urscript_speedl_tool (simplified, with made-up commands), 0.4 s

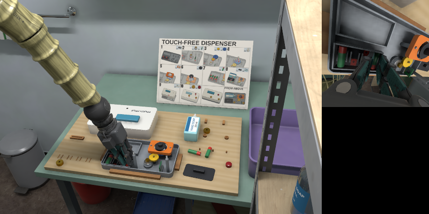R -190 814 801, 29 95 -7, 93 -30 -23, 18. Base. Camera 866, -5 59 80, 100 8 0

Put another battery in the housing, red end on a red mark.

speedl(in_tool([0.001, 0.010, -0.030, 0.00, 0.00, 0.00]), a=5)
rq_move(215)
set_base([0.000, 0.000, 0.000])
